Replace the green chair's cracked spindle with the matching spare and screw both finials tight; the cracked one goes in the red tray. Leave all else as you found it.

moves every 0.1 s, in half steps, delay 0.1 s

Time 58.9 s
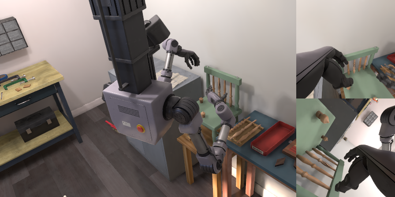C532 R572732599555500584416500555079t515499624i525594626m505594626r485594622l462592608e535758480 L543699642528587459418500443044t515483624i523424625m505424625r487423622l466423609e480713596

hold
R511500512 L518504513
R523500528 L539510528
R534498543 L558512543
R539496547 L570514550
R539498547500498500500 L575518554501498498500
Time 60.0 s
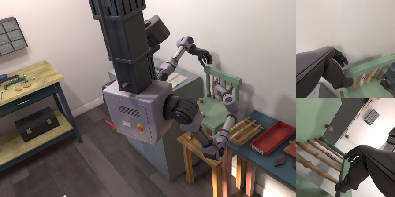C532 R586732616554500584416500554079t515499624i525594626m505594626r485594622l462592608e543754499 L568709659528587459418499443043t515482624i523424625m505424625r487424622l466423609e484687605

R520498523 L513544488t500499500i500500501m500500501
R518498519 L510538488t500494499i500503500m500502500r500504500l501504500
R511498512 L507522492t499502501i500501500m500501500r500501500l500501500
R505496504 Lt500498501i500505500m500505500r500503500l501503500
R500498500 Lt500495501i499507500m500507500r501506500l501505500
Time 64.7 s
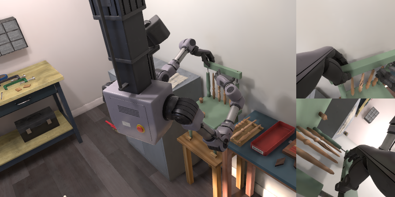C532 R591718622554500584416500554079t515500624i525594626m505594626r485594622l462592608e551749507 L572708656532586462418505442019t515469624i522435626m505434625r488435622l468435609e485690602

R486526485t500511501i499492500m500491500r501491500l502491501 L500496500m500512496l498502500
R474518472t500510500i499490500m500489500r501490500l502492500 Ll498503500
R465514464500502500500t500509500i499490500m500489500r501489500l501493499 Lr500506498l498503500
R461516469498504499500t500508500i499490500m500489500r501489500l502493499 Lt505464483l498503499
R461522487498508499500t500509500i499490500m500489500r501489500l502491500 Ll498503499
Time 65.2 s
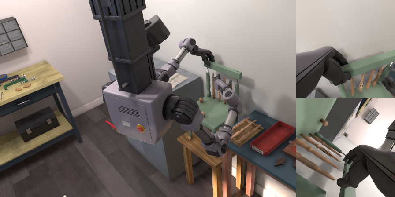C532 R586723616554500584416500554053t515513625i524582626m505581626r486582622l465579610e546753500 L572707656532587462418505443019t515469624i522435626m505435626r488435621l468435609e485689602

R467530514497512497500t500509500i499494500m500494500r500495500l501496500 Li498522492l498502500
R473536535497514497500t500503499i499494499m500495499r500495500l501496500 Lt505465484l497501500
R477536541497514497500t500503500i500496500m500498500 Lm500511496l497501500
R479536540495514496500t500504499i500495499m500498499l500499500 Lr500505498l497502500
R479538543497516495500t500501500i500499500m500499500 Li498521492l497502500
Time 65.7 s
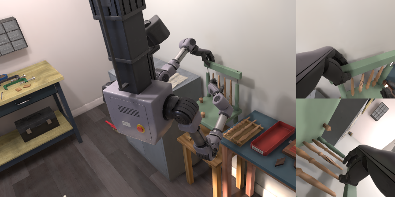C532 R577731620564500577423503563033t515523624i523571625m505570625r487570622l467570609e533757503 L572708656532587462418505443019t515469624i522435626m505435626r488435621l468435609e485690602

R480538544498516496500t500501500 Ll497502500
R485536542497514497500t500499500i500501500 Lt504466484l497502500
R494532540497512497500 Ll497502500
R507530538497508497500 Ll497502500
R520526535498504499500 Lt505465484l497502500
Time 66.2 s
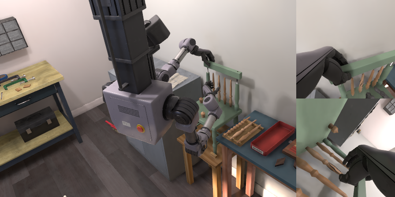C532 R573741631574500568433508574030t515524624i523570625m505569625r487570622l467570610e520757513 L572708656532587462418505443019t515469624i522435626m505435626r488435621l468435609e485690602

R528520532 Lm500511495l497502500
R532516527 Ll497502500
R530512526 Ll497502499
R523508520 Li498522492l497502499
Lt505464483l497502500
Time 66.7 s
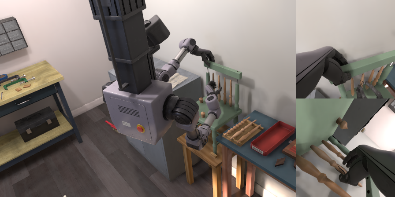C532 R580747640575500566434509575030t515524624i523570625m505569625r487570622l467570610e524753521 L572708656532587462418505443019t515469624i522435626m505435625r488435621l468435609e485690602

Ll497501500
R500500500t500501500i500499500m500499500r500498500l500499500 Ll497501500
Rt500505500i500496500m500496500r500495500l501495500 Ll497501500
Rm500495500r500495500 Ll497501500
Rt500504500i500496500m500495500r500495500l501495500 Ll497501500
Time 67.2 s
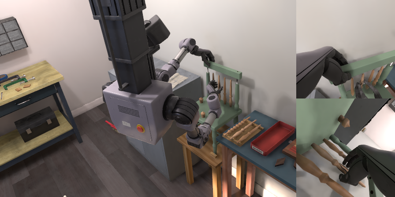C532 R582747641575500566434509575027t515525624i522568625m505568625r487568622l467569610e525752522 L572708656532586462418505443019t515469624i522435626m505435625r488435621l468434609e485690602

Rt500504500i500496500m500495500r500495500l501494500 Ll497501500
Rt500504500i500496500m500495500r500495500l501494500 Ll497501500
Rt500504500i500496500m500495500r500494500l501494500 Ll496501500
Rt500504500i500496500m500495500r501494500l501494500 Ll496501500
Rt500499500i500496500m500500499r501494500l501494500 Ll496501500
